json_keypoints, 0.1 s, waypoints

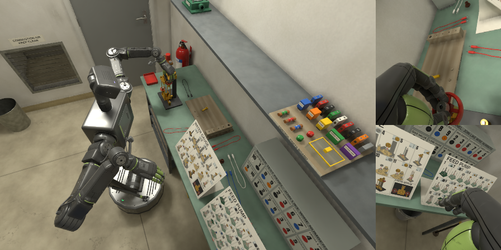R 303 -314 1205, 0 0 -100, 100 1 0, 96, tips 15 -12 123, 21 106 124, 4 106 125, -13 107 122, -28 104 102. L 290 486 1113, 0 0 -100, -90 43 0, 8, tips 16 -34 124, 23 -59 126, 6 -57 125, -10 -42 56, -22 -41 51. Base. Camera 469 -683 2114, 0 60 -80, 100 6 4
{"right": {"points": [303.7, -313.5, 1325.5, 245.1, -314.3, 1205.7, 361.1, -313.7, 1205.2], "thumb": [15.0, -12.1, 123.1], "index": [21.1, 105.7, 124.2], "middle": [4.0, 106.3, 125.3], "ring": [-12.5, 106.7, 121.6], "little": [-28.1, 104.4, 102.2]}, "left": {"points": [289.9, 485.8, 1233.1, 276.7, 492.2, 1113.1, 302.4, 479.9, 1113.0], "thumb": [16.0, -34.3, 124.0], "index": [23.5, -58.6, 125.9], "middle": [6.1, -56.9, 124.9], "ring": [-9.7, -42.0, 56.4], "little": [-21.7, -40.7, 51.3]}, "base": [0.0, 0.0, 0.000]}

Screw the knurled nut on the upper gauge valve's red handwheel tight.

{"right": {"points": [303.0, -314.0, 1325.5, 245.0, -313.6, 1205.5, 361.0, -313.8, 1205.5], "thumb": [14.9, -12.0, 123.1]}, "left": {"points": [290.4, 486.9, 1233.3, 280.6, 491.6, 1113.4, 297.8, 481.5, 1113.3], "thumb": [18.0, -58.2, 114.2], "index": [21.1, -44.0, 119.7], "middle": [5.6, -45.6, 118.9], "ring": [-9.8, -41.5, 56.5], "little": [-21.4, -40.9, 51.0]}, "base": [0.1, -0.1, 0.000]}
